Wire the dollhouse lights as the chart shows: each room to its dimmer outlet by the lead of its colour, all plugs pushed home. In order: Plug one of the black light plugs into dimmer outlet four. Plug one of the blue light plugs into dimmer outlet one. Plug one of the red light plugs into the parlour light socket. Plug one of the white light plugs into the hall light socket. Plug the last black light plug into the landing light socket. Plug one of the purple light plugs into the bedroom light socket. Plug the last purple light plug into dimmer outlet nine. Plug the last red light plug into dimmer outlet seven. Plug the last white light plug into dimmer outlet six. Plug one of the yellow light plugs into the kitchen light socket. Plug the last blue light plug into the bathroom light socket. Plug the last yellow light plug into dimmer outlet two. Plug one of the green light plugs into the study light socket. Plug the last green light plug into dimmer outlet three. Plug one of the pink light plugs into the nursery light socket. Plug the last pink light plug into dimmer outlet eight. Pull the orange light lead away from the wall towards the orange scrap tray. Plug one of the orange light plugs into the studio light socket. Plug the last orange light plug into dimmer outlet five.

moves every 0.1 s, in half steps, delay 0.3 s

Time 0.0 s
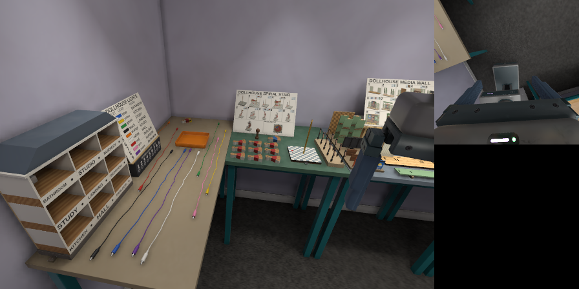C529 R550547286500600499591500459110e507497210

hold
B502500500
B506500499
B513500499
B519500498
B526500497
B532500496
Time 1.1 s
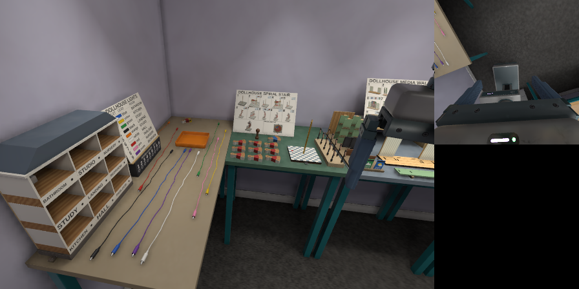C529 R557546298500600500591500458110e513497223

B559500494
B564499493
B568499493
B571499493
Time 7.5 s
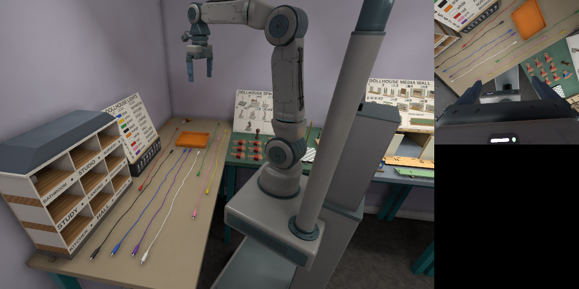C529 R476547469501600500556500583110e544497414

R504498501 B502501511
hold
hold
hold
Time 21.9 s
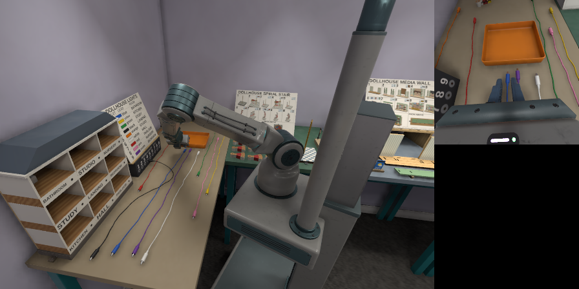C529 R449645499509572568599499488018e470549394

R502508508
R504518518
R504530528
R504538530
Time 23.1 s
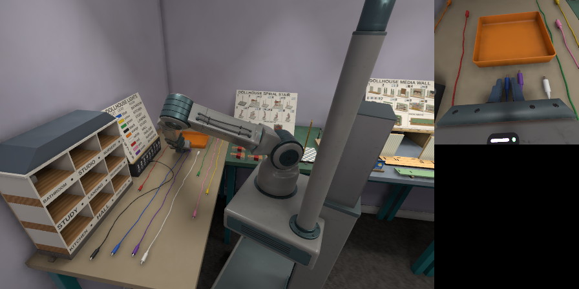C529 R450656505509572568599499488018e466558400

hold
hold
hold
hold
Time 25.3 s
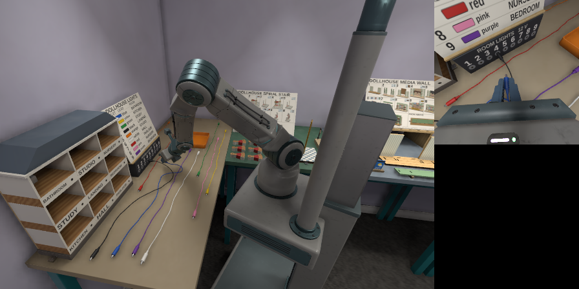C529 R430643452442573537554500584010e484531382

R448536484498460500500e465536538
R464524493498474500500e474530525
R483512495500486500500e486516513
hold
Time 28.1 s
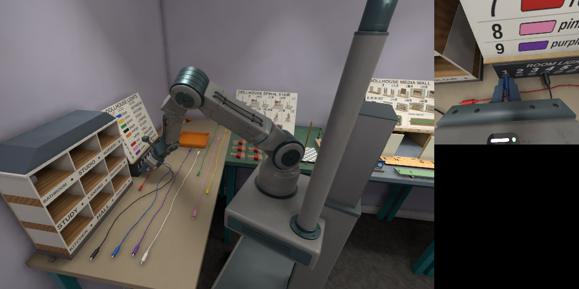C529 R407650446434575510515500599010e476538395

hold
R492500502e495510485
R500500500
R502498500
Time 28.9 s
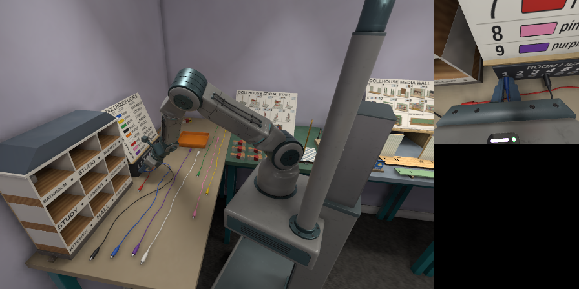C529 R406651446433574510515500599018e476538394

hold
hold
R506496499
R516490497500500500509
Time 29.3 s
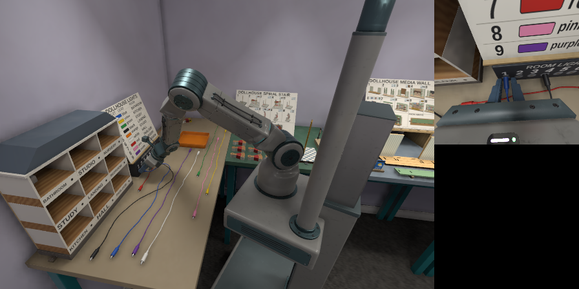C529 R406650446433573511515500599019e476539394

R529480494500498500500
R541474492500494500500
R553472489500484500500
R560476484500474500500e525466515
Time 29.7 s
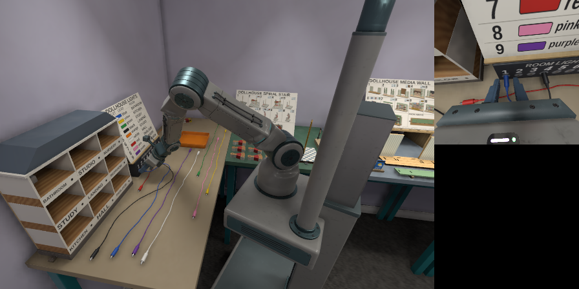C529 R409649445433573510515500599028e478536393

R564480481500462500500e522470526
R562482473500452500500e517476533
R552484465500446500500e513482532
R538488456498446500500e507490525
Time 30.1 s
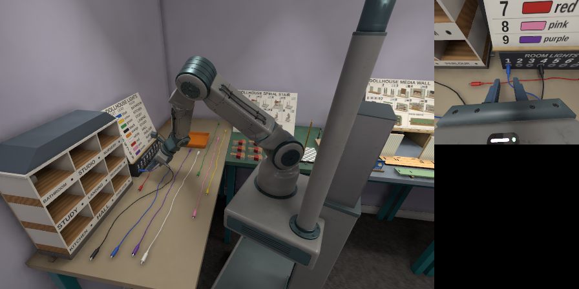C529 R421643442432573499498500600028e483529396

R513494444498446500500e501502516
R493500442500446500500e492510510
R474506450500446500500e480524510
R460512465500446500500e466538515
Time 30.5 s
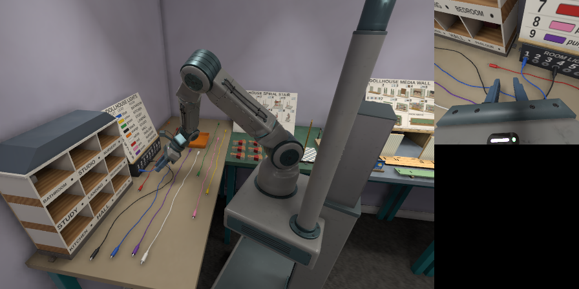C529 R429641434436572474462500593028e484527401

R449518482498448498500e458554523
R445520491498454500500
R457516498500466500500
R471510500500476500500
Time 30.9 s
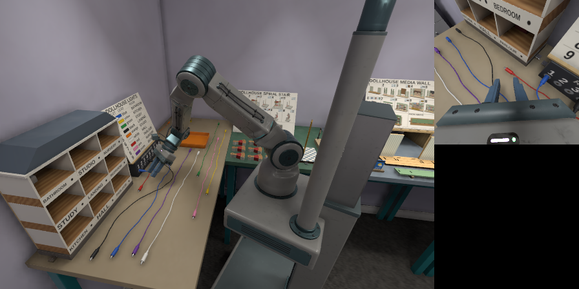C529 R421643426450572452431501572028e479534404

R485504499
hold
hold
hold
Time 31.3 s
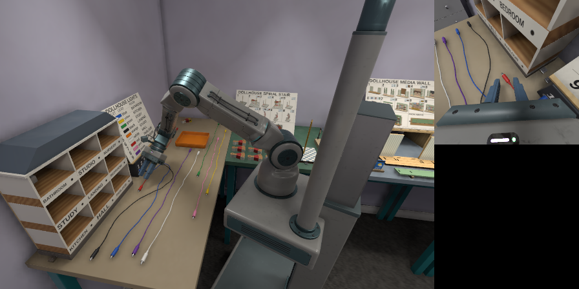C529 R415645425461572443419501558028e474541407

hold
R496508493500498500500
R493516485500496500500
R487530478500494500500
R485536476500492502500
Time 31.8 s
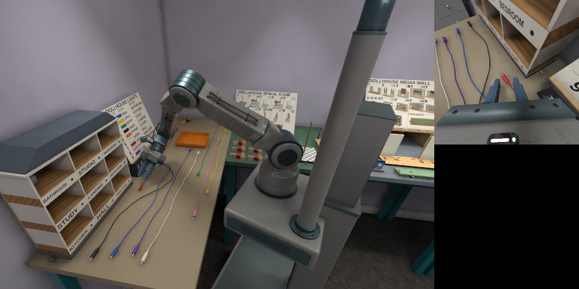C529 R415646425460572443419501558028e473542407

R490538482
R496534491
R500522500500500500500
R500512500
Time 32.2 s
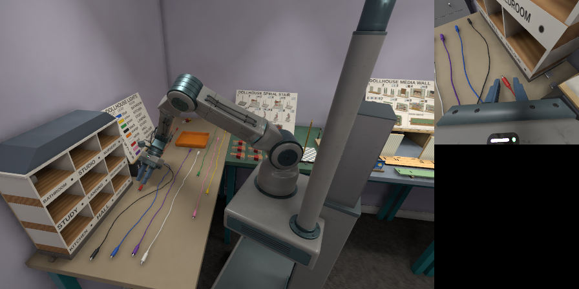C529 R412652421462572442416500554028e471547406

R500506500
hold
hold
R500498500500500500472
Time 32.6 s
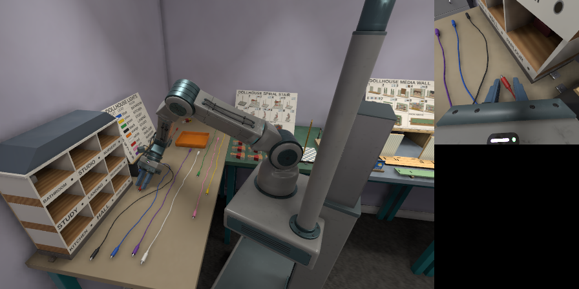C529 R412656420463572441416501554028e469549407

hold
hold
hold
hold
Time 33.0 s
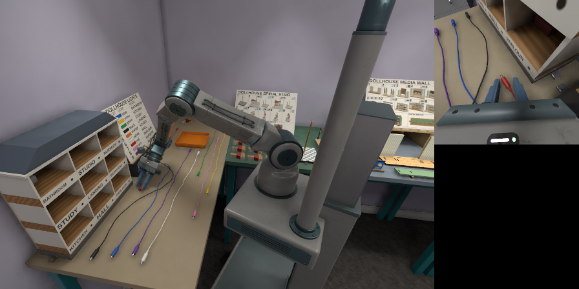C529 R412656420463572441416501554013e470549407

hold
R504492501
R510484500
R520470498500506500500
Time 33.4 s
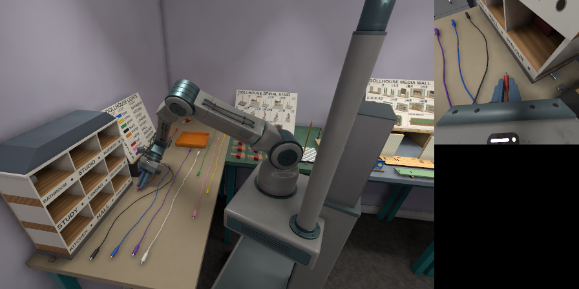C529 R412656420463572441416501554010e470549407

R527462495500512500500e522458479
R532460496500524500500
R536468495500536500500
R538474495500546500500
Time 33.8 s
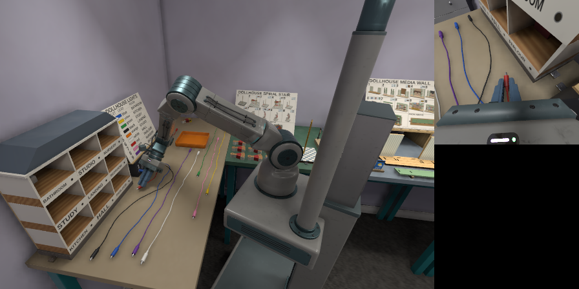C529 R415651420460572443418500558010e472543405

R538476495500550500500
R527480495500552498500e539454462
R514486497500552498500
R494496501500552498500
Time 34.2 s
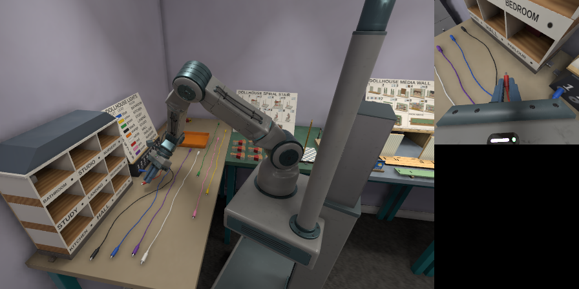C529 R423645419445572457438500579010e481531400

R478506502500552500500
R466514505500552500500
R462520505502552500500e495520442
R463522507500550500500e490528439
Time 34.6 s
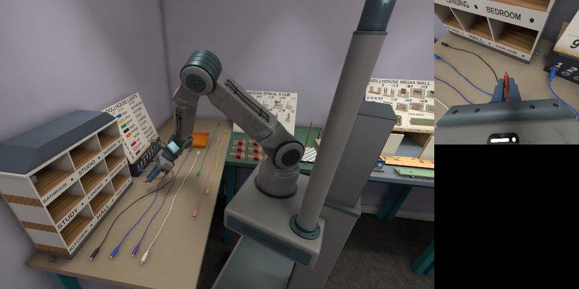C529 R423644419434572479471501596010e486526392

R469522506500546500500e489530443
R475516507500534500500e492524459
R485512505502522500500e494518471
R493504504502512502500e497510486
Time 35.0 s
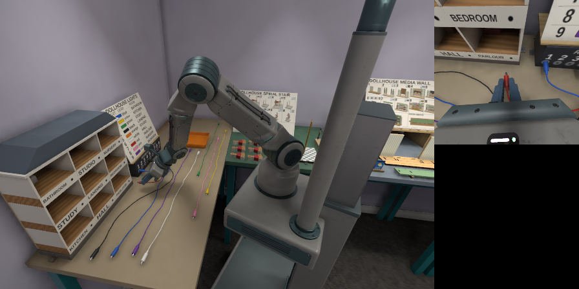C529 R415648420432573503505501600010e484531381

R498502500e499504494
R500500500e500502500
hold
hold
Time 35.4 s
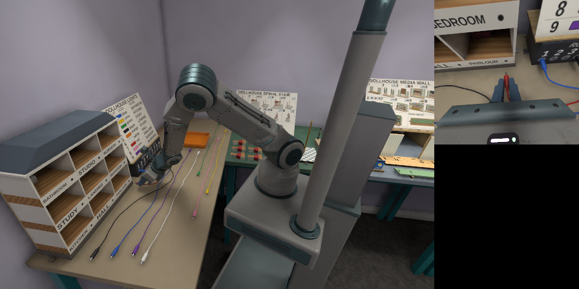C529 R413650421432572511516500599010e483533377

R493498504
R485496505
R475494507
R471494508
R471496508
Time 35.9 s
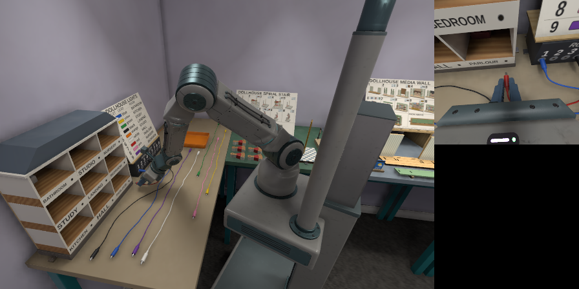C529 R412649421432572511515500599010e483533378

R476498505
R478498502
R480500504
R478500504
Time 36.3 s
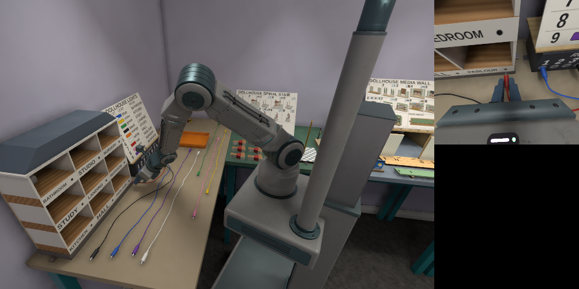C529 R407649423432573511515500599010e482534381

R474500505e491510498
R472498503e491512496
R476498503e493510497
Re494510499
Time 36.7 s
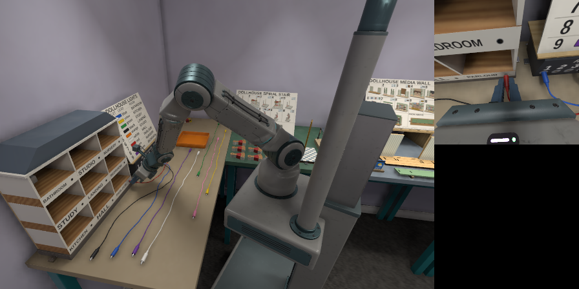C529 R404649423433573511515500599010e481534382

R476498505
hold
hold
R490500502
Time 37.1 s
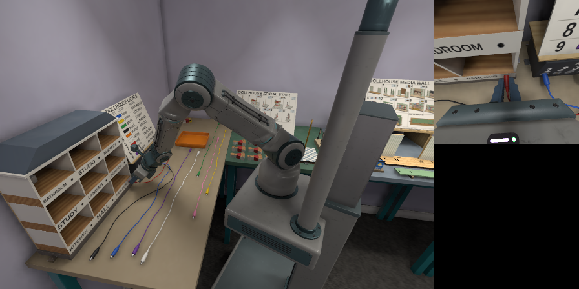C529 R404649423434574511515499599010e481534383

R500500500
R504500499
R502500502500502502510
R502500502500502500508
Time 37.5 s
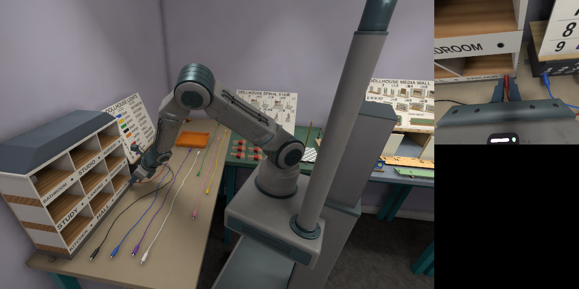C529 R404649423433573511515500599010e481534382

hold
hold
hold
hold
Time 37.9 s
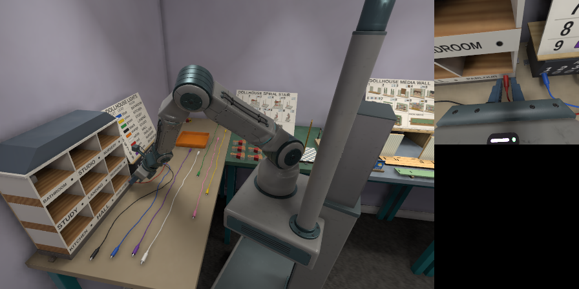C529 R404649423432573511516500599018e481534381

R508494498
R518488496500498502500
R535478491500496502500
R549472482500492500500
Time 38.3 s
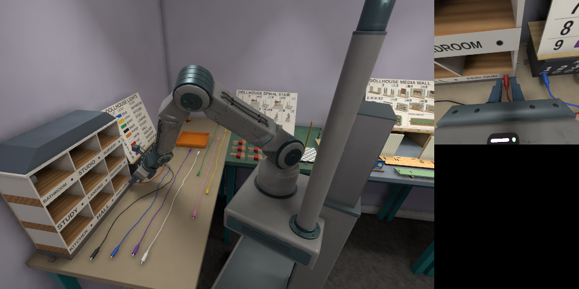C529 R405648423432573511516500599018e481534381

R562472465500478500500
R571478449500464500500e538460507
R572486431500452500500e532466508
R566492413500444498500e528472507
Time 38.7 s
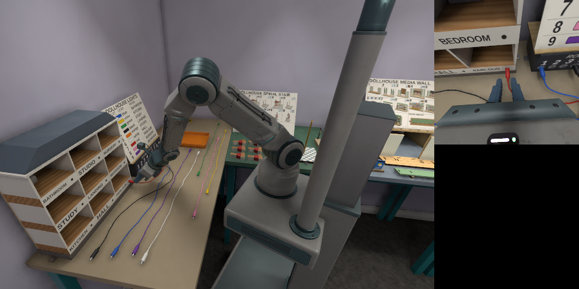C529 R414643419431572507509500600018e487527380

R553494400500442498500e521478504
R541498390500440500500e518486498
R534498385498440500500e513492493
R536500383498440498500e512494489
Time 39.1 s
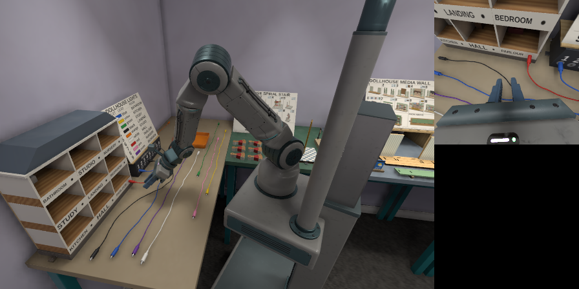C529 R427641403433572482473500596018e493521381

R534498383500442498500e509494486
R534498383500442500500e507498484
R534500385500440500500e504502481
R535504387500440500500e502508477
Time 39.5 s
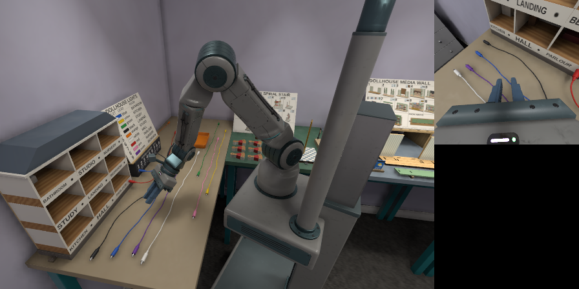C529 R434641380447572456437500578018e496520379

R528512395500444500500e493518473
R524522404498448498500e482528471
R515524430498460498500
R509520455500472500500
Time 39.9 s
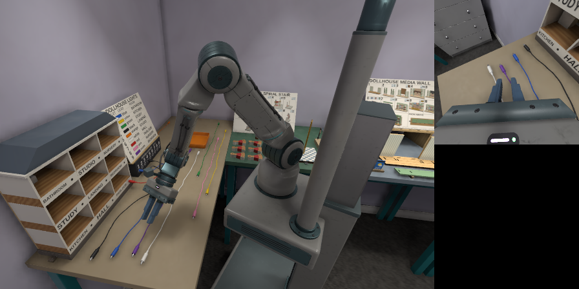C529 R441642357468572439411500546018e496521374

R504510479
R503504493500496500500
hold
R498498502
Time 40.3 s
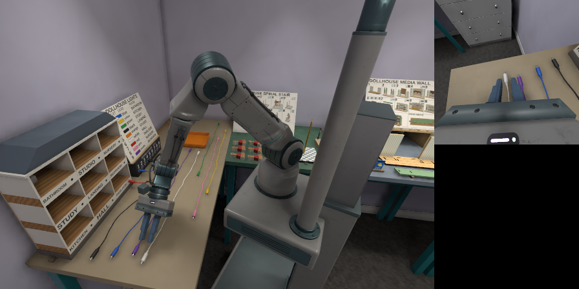C529 R444646347482572433404501526018e493526370

hold
R497504496
R498512488
R496524480
R495534475
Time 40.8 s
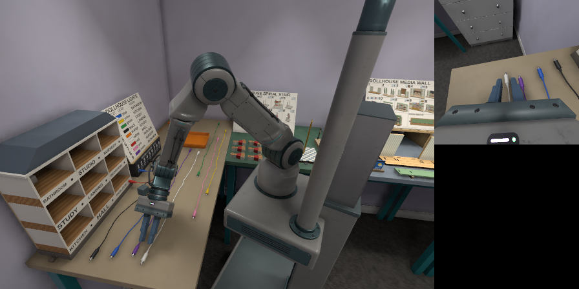C529 R444645347482572433404501526018e493526370

R494538479
R497536486
R499528496
R500518500
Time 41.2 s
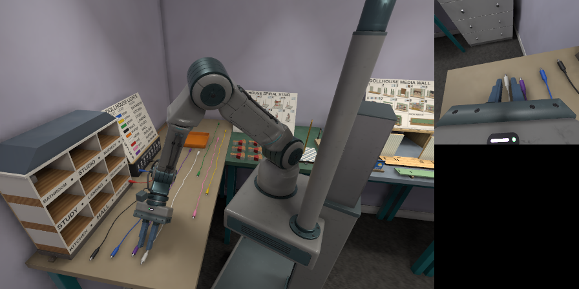C529 R443651343482572433404501526018e490531367

R500508500
hold
hold
R500500500500500500481
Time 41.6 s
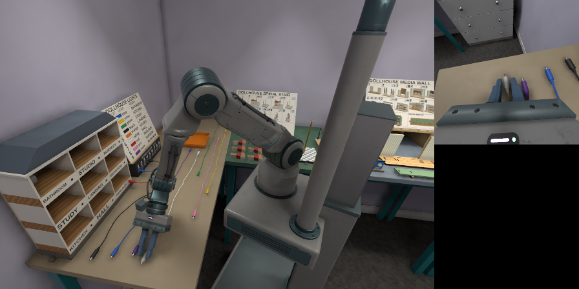C529 R442656341482572433404501526018e487534367

hold
hold
hold
hold
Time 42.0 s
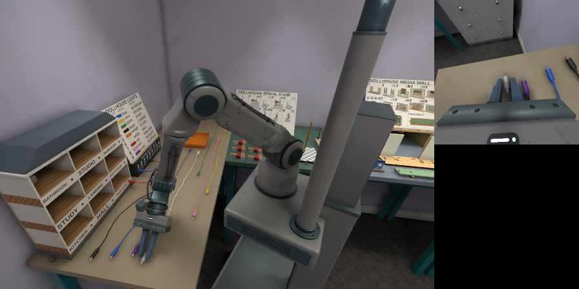C529 R442656341482572433404501526011e487534366

hold
R500490500
R500478502500502500500e514484499
R498460511500508500500e527468503
R496448519500518500500
R487448537500532500500
R480456551500544500500
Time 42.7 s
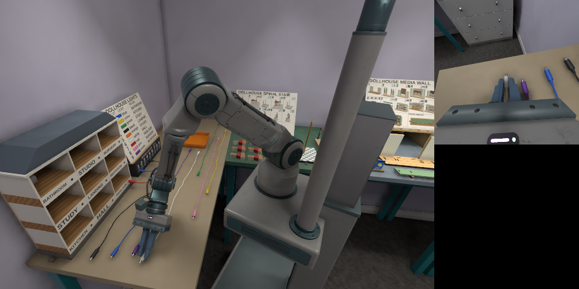C529 R442653342482572433404501527010e490531367

R471474567500550500500
R464486576500554500500
R461496581500556500500e505494503
R459498582500556500500e503500495
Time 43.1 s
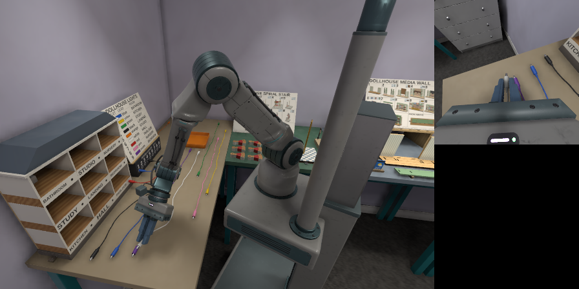C529 R439644350466572440413501549010e497522371

R461500581500554500500
R460500584502556500500
R460500584502556500500
R458502578500556502500
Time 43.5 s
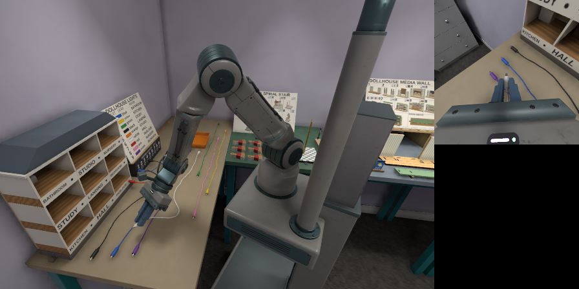C529 R430643368444572459442501581010e497522372

R452510569500556502500e488524472
R447518560500554500500e484534460
R443524544500552500500e480544453
R441528532502548500500
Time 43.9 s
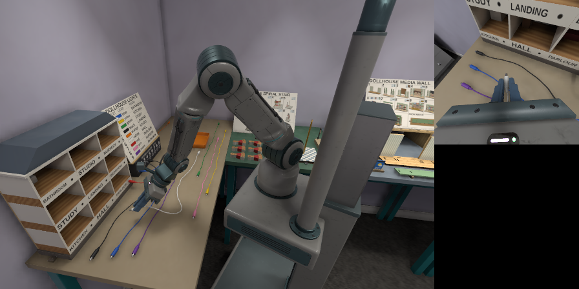C529 R423643382434572481473501596010e496524370

R453524520502538500500
R468516513500526500500
R485506507
hold
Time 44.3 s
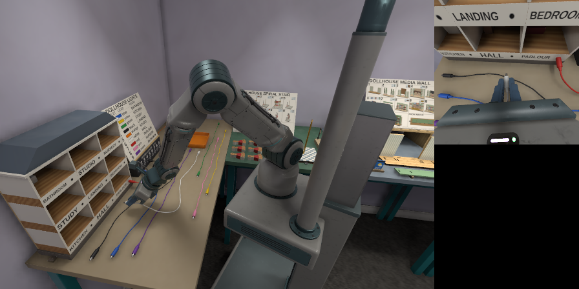C529 R411648390431573505507500600010e492533361

hold
hold
hold
R494500501
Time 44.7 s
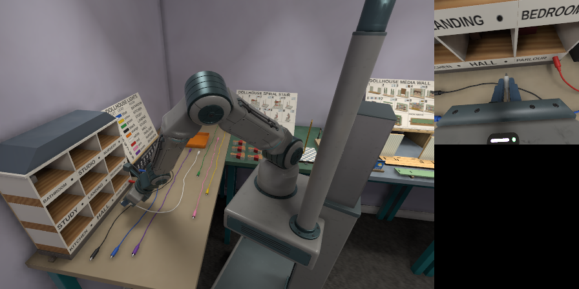C529 R408650392432573510515500599010e491535360

R488498502
R479494506
R475492507500498500500
R475494509
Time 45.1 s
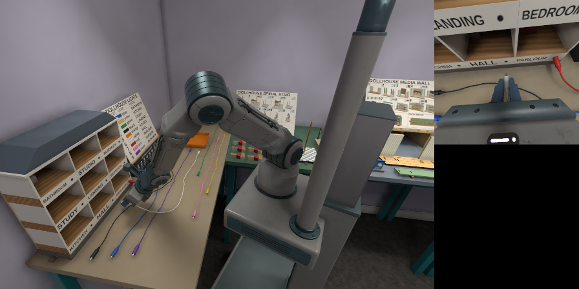C529 R407650392432573510515500599010e490535360

R477496507
R480498504
R482498502
R482500504
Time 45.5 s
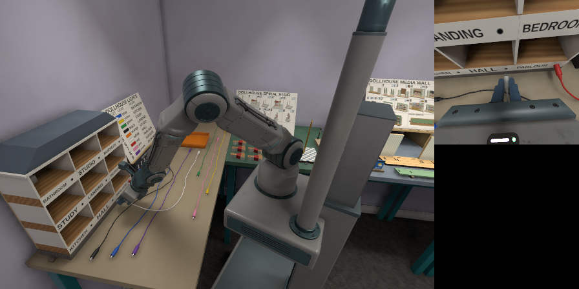C529 R403649393432573510514500599010e488535364

R480500504
R476500505
R473500505
R470500504
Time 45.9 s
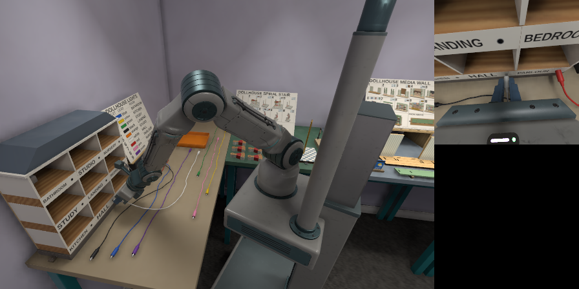C529 R400648393432573510514500599010e487535366

R470500504
hold
hold
R490500500
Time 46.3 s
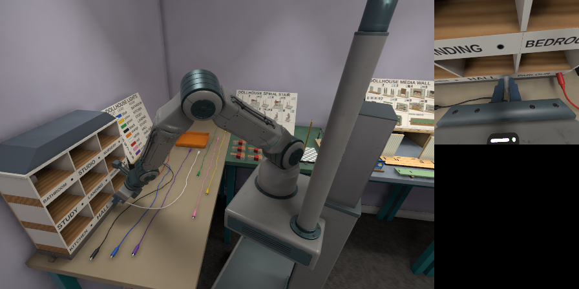C529 R398649393434574510514500599011e486535368

R500500500
R502500500
R502500500501498504510
R502500502500500502508
